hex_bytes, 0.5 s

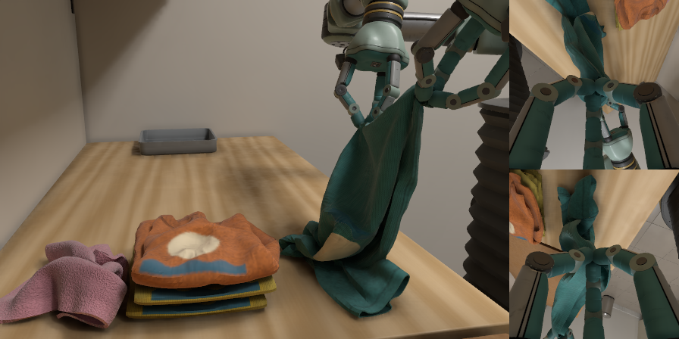R 168 105 711, -18 92 -34, 98 15 -10, 1, tips 0 -9 143, 6 3 142, -8 4 142. L 193 45 519, -39 81 44, -91 -26 -33, 0, tips 0 9 144, 6 -3 142, -6 -5 143. Base. Camera 289, 0 24 97, 100 0 0

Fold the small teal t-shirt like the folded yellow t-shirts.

7947584B98F570386BE648008008008008008008008008006EC84F6357348717D2E47800800800800800800800800800800800800
